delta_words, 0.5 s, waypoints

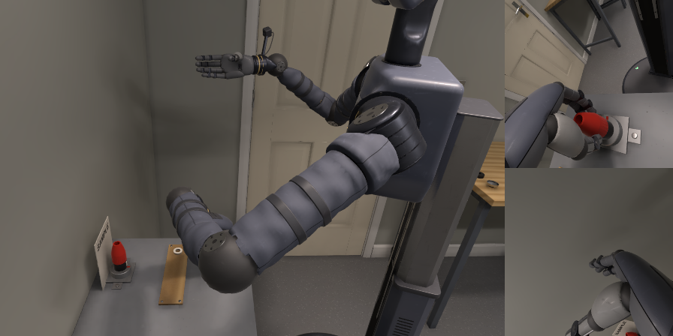R -97 225 1080, -52 -17 -83, -85 20 49, 96, tips 15 -12 123, 21 106 124, 4 106 125, -13 107 122, -28 104 102. L -46 666 748, 0 100 0, -75 0 -66, 29, tips 15 -25 124, 24 -69 125, 6 -69 125, -10 -43 56, -22 -42 51. Base. Camera 741, 3 47 88, 100 -6 0

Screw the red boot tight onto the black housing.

R right 1 up 1 tipaway 0 L right 1 near 1 cw 61 close 14t503479494i499511498m500510496r500500500l500501501 B499500500
